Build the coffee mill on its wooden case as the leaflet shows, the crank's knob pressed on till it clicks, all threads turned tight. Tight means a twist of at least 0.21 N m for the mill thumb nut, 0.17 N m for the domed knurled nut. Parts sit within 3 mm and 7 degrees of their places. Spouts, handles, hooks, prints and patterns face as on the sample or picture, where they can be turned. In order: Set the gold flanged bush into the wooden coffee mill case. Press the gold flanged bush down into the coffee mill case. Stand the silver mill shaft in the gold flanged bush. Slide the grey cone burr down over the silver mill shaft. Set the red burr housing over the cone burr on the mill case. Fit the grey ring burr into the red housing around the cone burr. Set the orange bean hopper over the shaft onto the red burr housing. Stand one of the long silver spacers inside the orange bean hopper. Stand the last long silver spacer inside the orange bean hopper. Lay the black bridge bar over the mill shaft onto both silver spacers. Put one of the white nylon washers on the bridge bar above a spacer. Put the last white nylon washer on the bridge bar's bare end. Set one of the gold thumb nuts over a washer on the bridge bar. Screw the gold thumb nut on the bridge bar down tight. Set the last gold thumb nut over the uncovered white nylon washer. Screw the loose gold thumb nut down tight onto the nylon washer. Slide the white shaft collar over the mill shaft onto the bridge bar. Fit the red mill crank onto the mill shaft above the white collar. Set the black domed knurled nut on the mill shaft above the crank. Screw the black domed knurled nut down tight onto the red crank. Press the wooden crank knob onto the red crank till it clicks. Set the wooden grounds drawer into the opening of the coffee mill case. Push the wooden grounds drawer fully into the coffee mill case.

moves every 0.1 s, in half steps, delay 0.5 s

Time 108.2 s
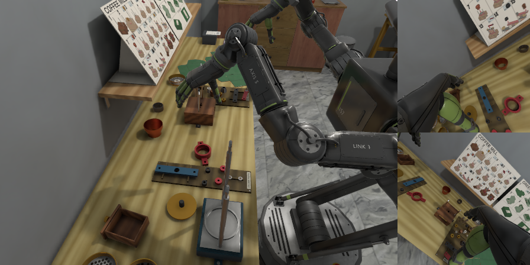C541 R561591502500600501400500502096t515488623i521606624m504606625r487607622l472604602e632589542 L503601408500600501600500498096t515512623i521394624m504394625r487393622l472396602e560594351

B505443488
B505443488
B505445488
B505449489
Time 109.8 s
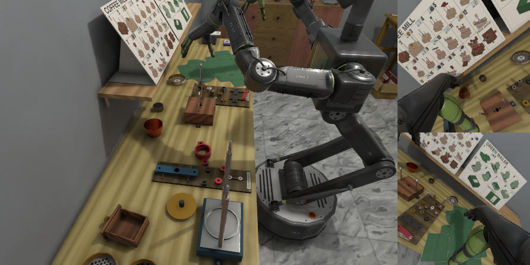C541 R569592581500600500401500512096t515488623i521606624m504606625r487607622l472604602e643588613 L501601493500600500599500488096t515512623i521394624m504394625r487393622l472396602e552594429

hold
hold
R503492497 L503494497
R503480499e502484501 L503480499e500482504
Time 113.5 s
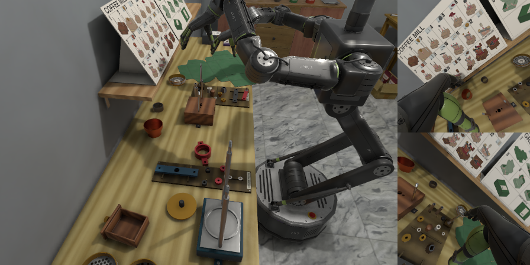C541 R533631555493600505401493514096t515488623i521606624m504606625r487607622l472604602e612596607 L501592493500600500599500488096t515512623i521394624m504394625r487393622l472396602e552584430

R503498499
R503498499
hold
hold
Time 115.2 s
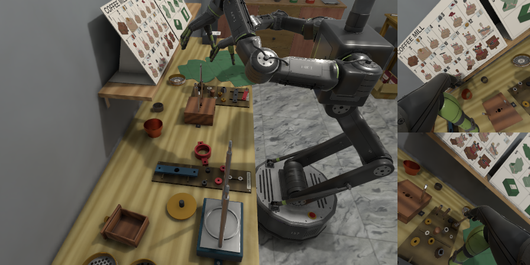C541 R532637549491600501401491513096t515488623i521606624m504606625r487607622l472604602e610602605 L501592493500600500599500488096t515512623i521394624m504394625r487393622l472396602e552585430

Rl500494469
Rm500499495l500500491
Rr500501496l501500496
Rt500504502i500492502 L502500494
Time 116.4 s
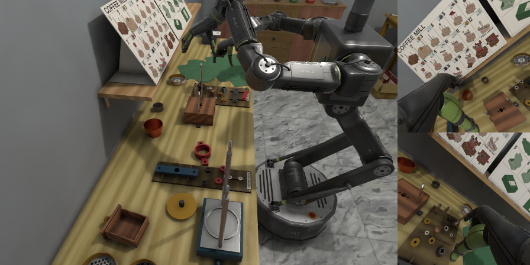C541 R532638549492600502403492521052t515499625i515588626m506544575r490540566l479539560e608603604 L502596488494600502598506483096t515512623i521394624m504394625r487393622l472396602e552587422

R501522492502538494500t500511500 L526556412511524523500
R501522492502536494500t500511500 L524558413509524521500
R499522491501536496500t500502499i500495499e466496470 L522556418509522521500
R500524494502536494500t501515497i502482495m500500498r500501498l500500498e465478472 L520556429508518520500
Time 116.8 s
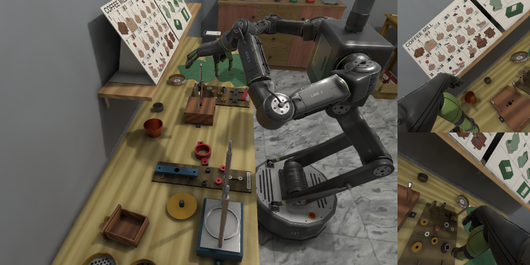C541 R531644547497600504411496546039t515505625i515575626m506544574r490540566l479539560e600606598 L507609469478597511591525468096t515512623i521394624m504394625r487393622l472396602e559603395

R500522494502536494500t500503499i500497499m500500499r500500499l501500500e466476470 L515550454506512513500
R498524493500536494500t500514498i501491498m500500498r500500498l501500498e469480469 L507538481504506506500
R498526495500536494500t499496501i499510502m500500501r500500501l500500501e471480470 L503522497
R500524496500536496500i499509502e471480468 L502506501
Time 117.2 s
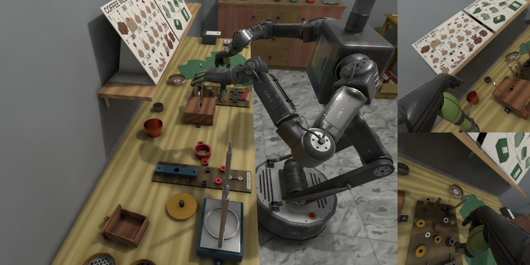C541 R531649546503600505428499569025t515518625i515573626m506544574r490540566l479539560e592610591 L511622450465591523578542454096t515512623i521394624m504394625r487393622l472396602e581614368

R502522494500536496500e472480466
R502522494500536494500e474478467
R500524494502536494500e473482462
R500524494502534494500e474486461
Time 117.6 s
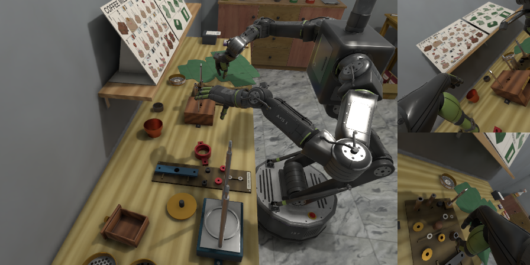C541 R531655544509600505450500587010t516528623i516562623m506543572r490540565l479539558e585606584 L514632441459586529571550450096t515512623i521394624m504394625r487393622l472396602e597613357

R500524494500534494500e479492465
R501526496500532496500e482498468
R501532498501522498500e486498474
R503536499501510498500e491500479
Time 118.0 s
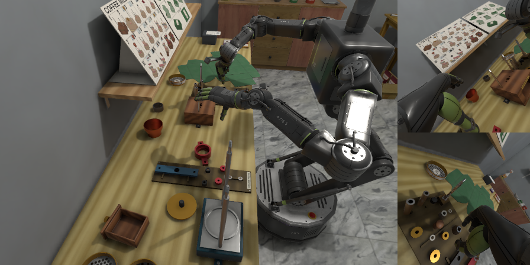C541 R531660543513599502477501597021t515521624i515572625m506543574r490540566l478539560e579601578 L514632441459587529571550450096t515512623i521394624m504394625r487393622l472396602e598613357

R504524501e495504490
R502508501e498502495
hold
hold
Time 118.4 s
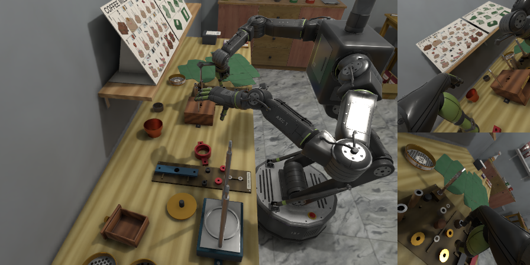C541 R531666542517599499501500600022t515521624i515572625m506543574r490540566l478539560e575599570 L513632441459587529571550450096t515512623i521394624m504394625r487393622l472396602e598613357

hold
hold
R503498503500502500500
R502498505 L503496503
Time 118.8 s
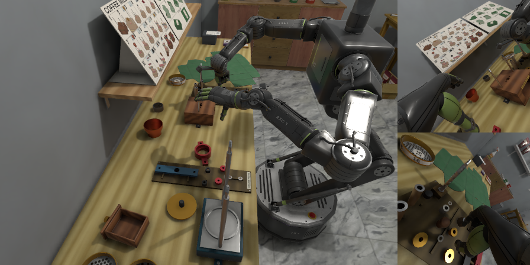C541 R531671541518598499504500600022t515521624i515572625m506543574r490540566l478539560e573599567 L514632441459587529571550450096t515512623i521394624m504394625r487393622l472396602e598613357

hold
hold
hold
R501516503
R499534504
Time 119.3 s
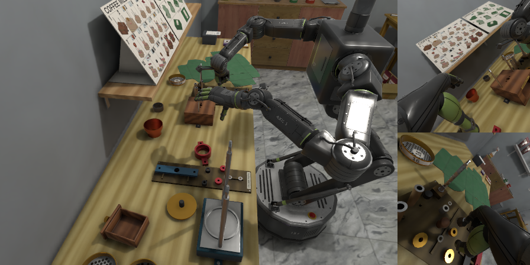C541 R531671542518598499505500600022t515521624i515572625m506543574r490540566l478539560e573599567 L514632441459587529571550450096t515512623i521394624m504394625r487393622l472396602e598613357

R499540502
R502534501
R502518501
hold
hold
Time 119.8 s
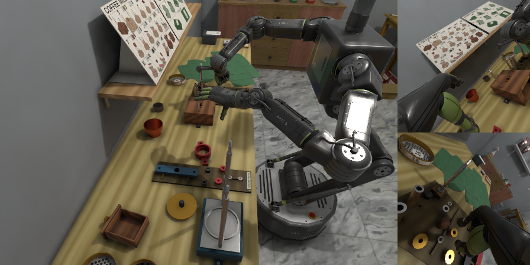C541 R530672542518598499505500600022t515521624i515572625m506543574r490540566l478539560e573600567 L514632442459587529571550450096t515512623i521394624m504394625r487393622l472396602e598613357

Rt500505500i500495500
hold
Ri500495500
Rt500504500i500495500
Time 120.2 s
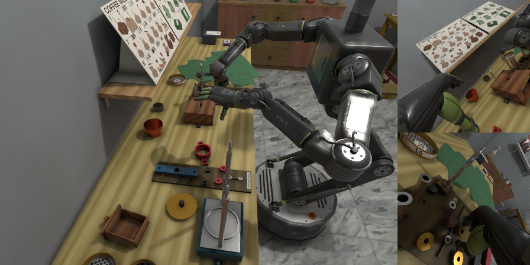C541 R530680542518598499504500600022t515521624i515572625m506543574r490540566l478539560e573604565 L514632442459587529571550450096t515512623i521394624m504394625r487393622l472396602e598613357

Ri500495500
Rt500503501i500494500
Rt500503501i500494500
Rt500501500i500497499
Rt501506498i501493498m500500499r500500499l501500499
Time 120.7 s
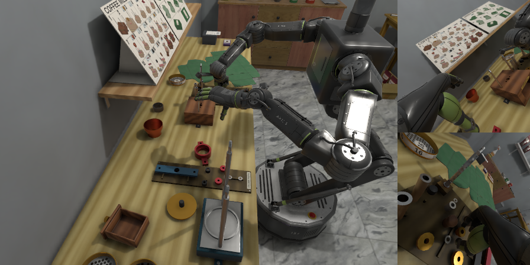C541 R530680542518598499504500600015t515525624i515568626m506543574r490540566l478539560e573604566 L514632442459587529571550450096t515512623i521394624m504394625r487393622l472396602e598613357

Rt501512496i502489496m500500497r500500497l501500497
Rt501515495i502487495
Rm500500497r500500497l501500497
Rt501515496i502486496m500500497r500500497l501501497
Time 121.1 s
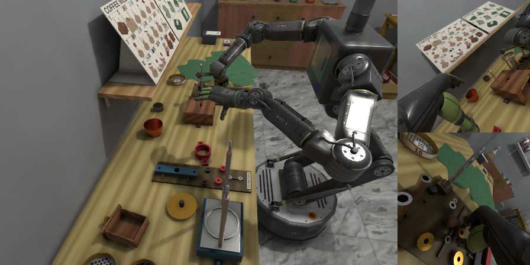C541 R530680542517598499505500600010t515528625i515563626m506543574r490540566l478539560e573604566 L514632442459587529571550450096t515512623i521394624m504394625r487393622l472396602e598613357

Rt502515496m500500497
Rm500500497r500500497l500500498
R502494501m500500497l500500498
R502476501m500500497r500501497l500500498
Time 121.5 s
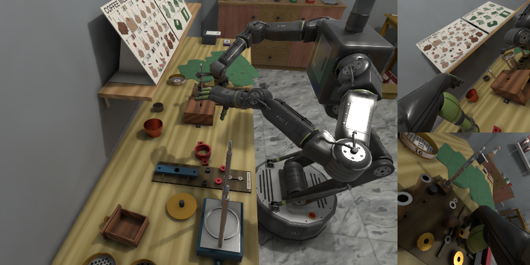C541 R530680542518598499505500600008t515529624i516561625m506544572r490540564l479539557e573604566 L514632442459587529571550450096t515512623i521394624m504394625r487393622l472396602e598613357

R503456499499498502500e498470506
R503446486497488501500m500500497r500501498l500501499e494452500
R502444473498476499500e495448496
R503450463500468500500e493462489
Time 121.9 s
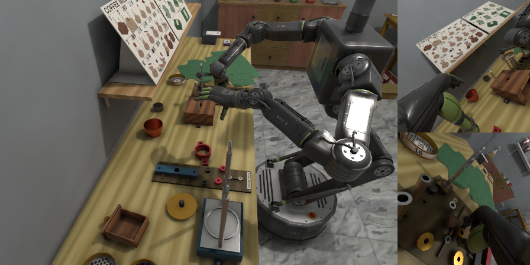C541 R530680542518598499505500600008t515529624i515561626m506544568r490540560l479540554e573604566 L514632442459587529571550450096t515512623i521394624m504394625r487393622l472396602e598613357

R504456455500466500500m500501499r499501499l500501499e492454480
R504462455500464500500e492450476
R506462455500464500500e496458482
R506460455500464500500
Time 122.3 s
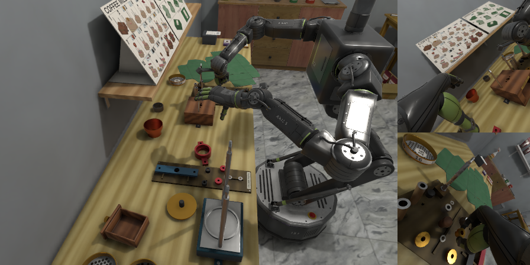C541 R530672541517599499501501600008t515529624i515561626m506544565r490541557l479540552e573598567 L514632442459587529571550450096t515512623i521394624m504394625r487393622l472396602e598613357

R503460456497464501500
R503460456497464501500
R503462456500464500500
R498464459500464500500
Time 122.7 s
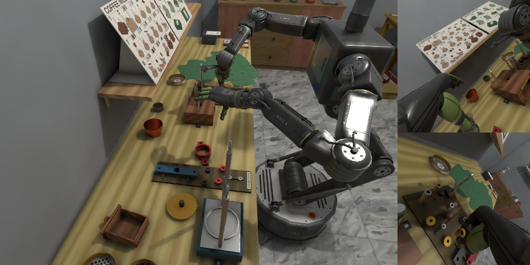C541 R531662532517598504475500597009t515529624i515561626m507545563r490542556l478541551e571587563 L514632442459587529571550450096t515512623i521394624m504394625r487393622l472396602e598613357

R491468460499464502500
R486474463499464502500
R480478467500464500500
R472482471498464499500
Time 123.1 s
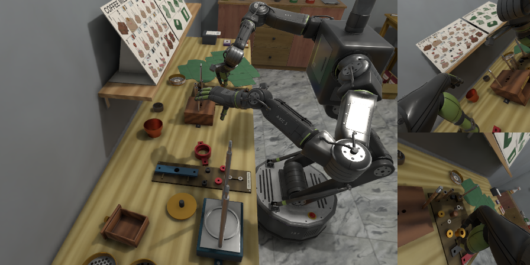C541 R531654522515599508449501586009t515529624i515561626m507545563r490542556l478542551e571581560 L514632442459587529571550450096t515512623i521394624m504394625r487393622l472396602e598613357

R465486472497464501500
R458490474499464502500
R454494474499464502500
R451498476497464501500
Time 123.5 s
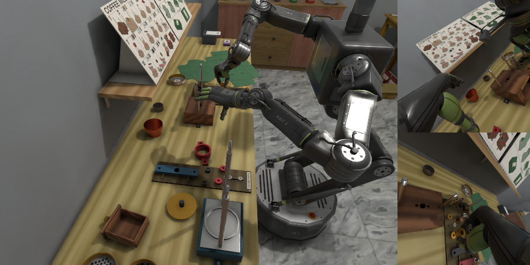C541 R529647512512598513427500569009t515529624i515561626m507545563r490542556l478542551e571577557 L514632442459587529571550450096t515512623i521394624m504394625r487393622l472396602e598613357

R450500479497464501500
R450510479499464502500
R452526480499466502500
R463552484500474500500
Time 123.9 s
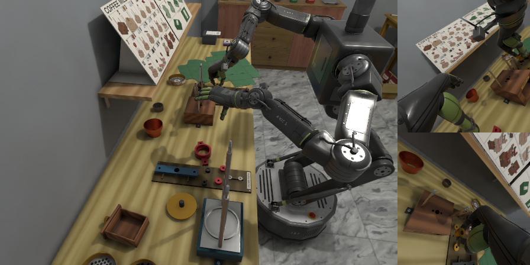C541 R521645506509598515411501546009t515529624i515561626m507545563r490542556l478542551e571576555 L514632442459587529571550450096t515512623i521394624m504394625r487393622l472396602e598613357

R476574491499482502500e489546483
R489570494499490502500e494536487
R498548499
R503524503
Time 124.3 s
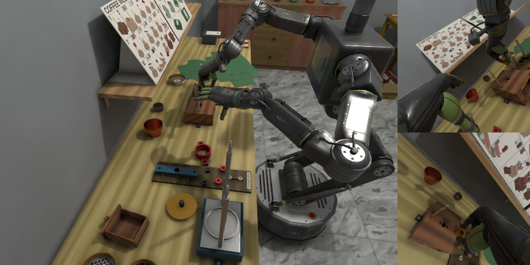C541 R510646500504598517402501520009t515529624i515561626m507545563r490542556l478542551e570579554 L514632442459587529571550450096t515512623i521394624m504394625r487393622l472396602e598613357

R504504501
hold
hold
R501502503499498502500
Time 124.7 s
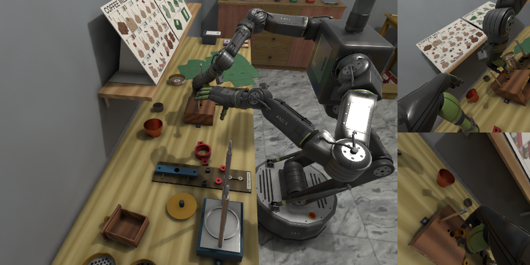C541 R503659497501598518400501505009t515529624i515561626m507545563r490542556l478542551e568587550 L513632442459587529571550450096t515512623i521394624m504394625r487393622l472396602e598613357

R500504504500498504500
R502504505500500506500
R502502505500500506500
hold
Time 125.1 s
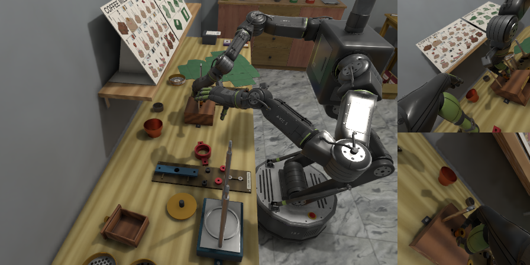C541 R503662497501598517400500505009t515529624i515561626m507545563r490542556l478542551e568589550 L514632442459587529571550450096t515512623i521394624m504394625r487393622l472396602e598613357

hold
R502498501
hold
hold
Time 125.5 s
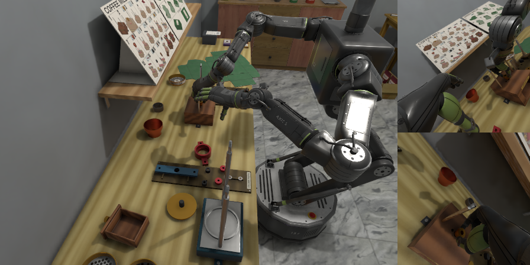C541 R503663498498598517400497504009t515529624i515561626m507545563r490542556l478542551e568590551 L514632442459587529571550450096t515512623i521394624m504394625r487393622l472396602e598613357

R501500503500502500500
R502502501
R502504501
R501504503
R501506503
R501508503
R502498501
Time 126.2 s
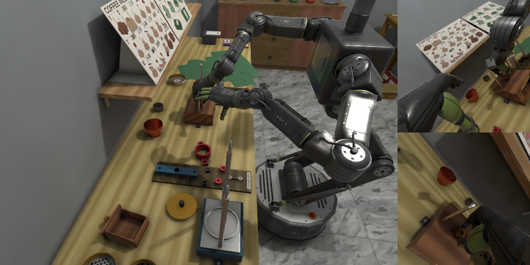C541 R503664498497598518400496504009t515529624i515561626m507545563r490542556l478542551e568590551 L514632442459587529571550450096t515512623i521394624m504394625r487393622l472396602e598613357

hold
hold
hold
hold
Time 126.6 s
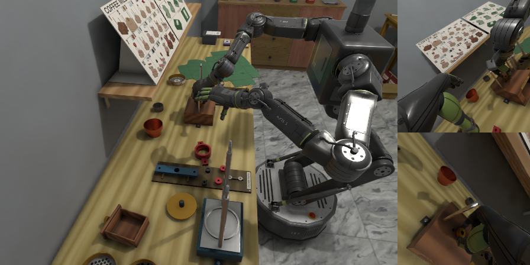C541 R503665498497598518400496504009t515529624i515561626m507545563r490542556l478542551e568591551 L514632442459587529571550450096t515512623i521394624m504394625r487393622l472396602e598613357

hold
Rt503512497i502488496r500501499
Rt501505499i501495499r500501500
Rt500499500i500501500r500499500
Rt500497500i500503500r500499500
Rt500496500i499504500
R503498503t500494500i499508499m500499504r500499502l500499503
Rt501497500i500506499r500499506
Rt501499500i500503500m500499508r500500505l501498506
R502496501m500499507r500500503
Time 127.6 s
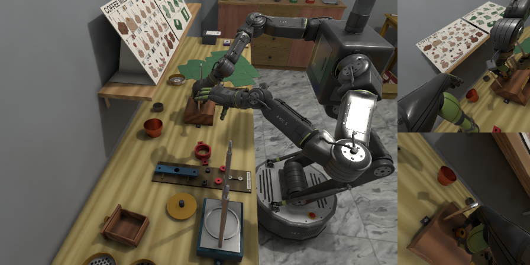C541 R503665498497598518400496504010t514528624i515562626m507545563r490542556l478542551e568591551 L514632442459587529571550450096t515512623i521394624m504394625r487393622l472396602e598613357

R502480501t500501500m500500503r500500502l500500503
R502462501501502503500m500500502r500500502l500500502
R504466501501508509500m500500502r500500502
R506482502501514515500r500500502
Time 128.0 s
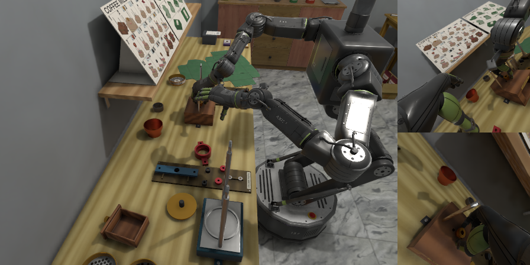C541 R503665498497598518400496504019t514523624i515569625m507544566r490541559l478541553e568591551 L514632442459587529571550450096t515512623i521394624m504394625r487393622l472396602e598613357

R506492502501518520500m500501502r500500502l501500501
R504496500501518522500
R504498500501518522500
R506496500503518520500
